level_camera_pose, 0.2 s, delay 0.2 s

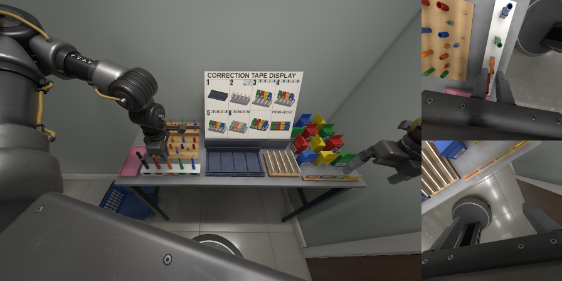R 478 386 198, 0 100 0, 96 0 -27, 110. L -179 463 319, 0 100 0, -1 0 -100, 16. Camera 596, 0 76 65, 100 0 0
R620597299500600500596500473110 L455616330500600500499500400016

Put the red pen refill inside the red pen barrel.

L454603335
